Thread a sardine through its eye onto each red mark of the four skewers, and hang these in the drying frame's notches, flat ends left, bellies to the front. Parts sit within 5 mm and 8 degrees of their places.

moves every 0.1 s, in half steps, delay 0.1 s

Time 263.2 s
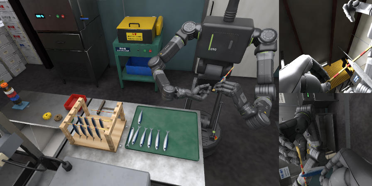C543 R585653413582463543556567451000t515536624i516557625m506543571r490540564l479539557e521658483 L590640399432517571504598480000t513460624i519446625m505448625r487449622l473449609e669671414

Rt501506498i501495498m500500502r500500502l500500502
Rt500502500i500499500m500500501
hold
Rt499496501i499504501
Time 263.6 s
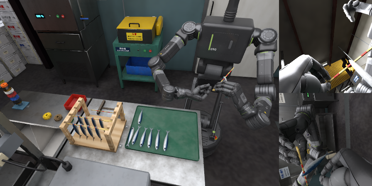C543 R585653413582463543556567451000t515539624i516555625m506544574r490540566l478539560e520658483 L590640399432517571504598480000t513460624i521447625m504448625r487449622l473449609e669671414

Rt500495500i500504500
Ri499504500
Rt500497500
Lt502478490i499512495m501508496
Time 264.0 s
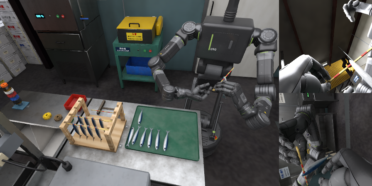C543 R585653413582463543556567451002t515534624i516559625m506544575r490540566l478539560e520658483 L590640399432517571504598480000t513460624i521447625m504448625r487449622l473449609e669671414

R502502502t500495500i499505500
R502508502t500491500i499509500
R502522502
R502542502
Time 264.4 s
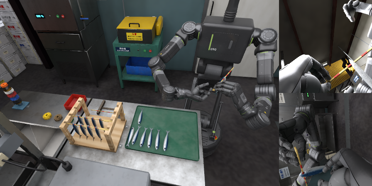C543 R585655413582463543556567451013t515527624i515566625m506544575r490540566l478539560e521659483 L590640399432517571504598480000t514461624i522447625m504448625r487449622l473449609e669671414

R500560502
R498572500500500502500i500501500
R492572497501504506500
R479566490502510516500
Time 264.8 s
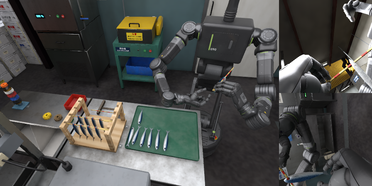C543 R584668412583464542555568451016t515525624i515568625m506544575r490540566l478539560e524664483 L590640399432517571504598480000t514461624i522447625m504448625r487449622l473449609e669671414

R462554484505516528500
R443542476506524540500
R430534469507528548500e460454516 Lt503478491m501507497r501505498
R424526466508532551500e457446515
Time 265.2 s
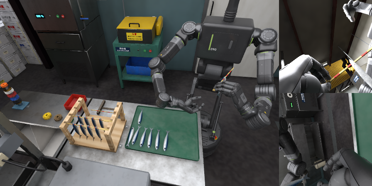C543 R574679407595484528529580448016t515525624i515568625m506544575r490540566l478539560e519659485 L590640399432517571504598480000t514461624i522447625m504448625r487450622l473449609e669671414

R422526466508534553500e461448512
R422526466508534553500e467450512
R422526466508534553500 Lt502477491m499506497
R424524468506534552500
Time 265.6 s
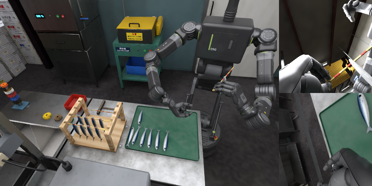C543 R558686399598518506487586451016t515525624i515568625m506544575r490540566l478539560e512649488 L590640399432517571504598480000t515461624i522447625m505448625r487450622l473449609e669671414

R424526470506536552500
R424528470506536554500 Lm501507496
R426528470506536554500
R427526472504536554500
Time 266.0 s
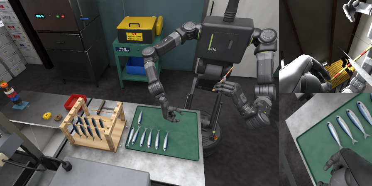C543 R541694392584551485447576463016t515525624i515568625m506544575r490540566l478539560e510642488 L590640399432517571504598480000t515461624i522447625m505448625r487450622l473449609e669671414

R429526474504536552500
R429528475502536552500 Lm500506497
R431530477502536552500
R434530481502536552500e518486464
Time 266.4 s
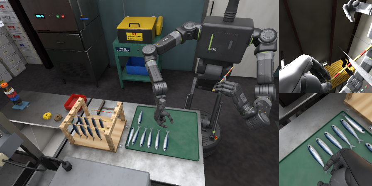C543 R525701387556577469417553482016t515525624i515568625m506544575r490540566l478539560e510638485 L590640399432517571504598480000t515461624i522447625m505448625r487451622l473449609e669671414

R434530483502536552500
R436530487500538554500
R441528490498536553500
R447526494497532547500
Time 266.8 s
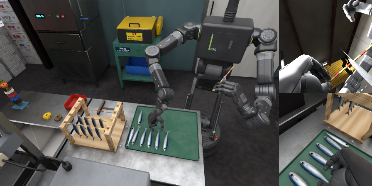C543 R510707383517590460402520504016t515525624i515568625m506544575r490540566l478539560e515637477 L590640399432517571504598480000t515461624i522447625m505448625r487451622l473449609e669671414

R457522497498526538500
R474514499499518526500
R486508502500510516500 Lr501505497
hold
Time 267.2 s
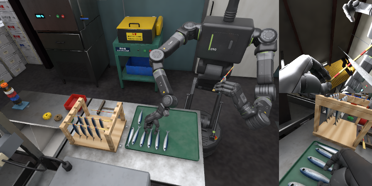C543 R503710383493591458401501517016t515525624i515568625m506544575r490540566l478539560e520640472 L590640399432517571504598480000t515461624i522447625m505448625r487451622l473449609e669671414

hold
hold
R506492503502496502500
R513486505502492504500
